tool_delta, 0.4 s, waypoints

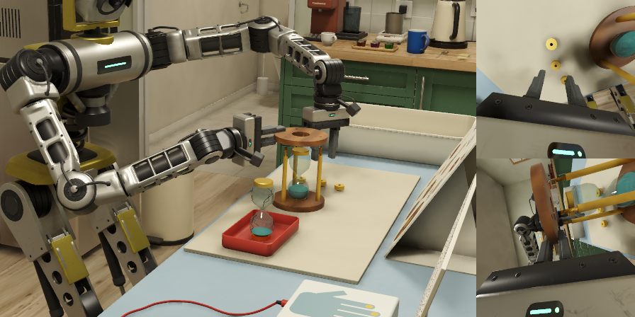R 109 479 1775, 79 0 62, 0 100 0, 12. L 229 559 1888, 0 100 1, -87 0 -49, 40. Base. Camera 1451, 1 29 96, 100 -3 0

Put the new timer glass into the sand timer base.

R500506502500500500488 L501500538500500466500 B500500500
